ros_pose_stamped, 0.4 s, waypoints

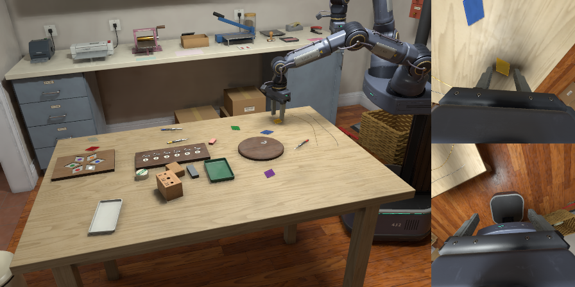R 376 31 271, 0 0 -100, 0 -100 0, 110. L 658 283 36, 0 0 -100, 58 -81 0, 47. Base. Camera 791 1777 685, 9 -88 -47, -100 -8 -5
right_pose: {position: {x: 0.3759, y: 0.0305, z: 0.2711}, orientation: {x: 1.000, y: 0.000, z: -0.001, w: 0.001}}
right_gripper: {position: 0.1100}
left_pose: {position: {x: 0.6578, y: 0.2828, z: 0.0362}, orientation: {x: 0.952, y: 0.305, z: 0.001, w: 0.002}}
left_gripper: {position: 0.0474}
base: {forward: 0.0000, left: 0.0000, turn_left: 0.000}

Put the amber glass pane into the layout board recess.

right_pose: {position: {x: 0.3759, y: 0.0305, z: 0.2711}, orientation: {x: 1.000, y: 0.000, z: -0.001, w: 0.000}}
left_pose: {position: {x: 0.6574, y: 0.2826, z: 0.0118}, orientation: {x: 0.950, y: 0.311, z: 0.001, w: -0.001}}
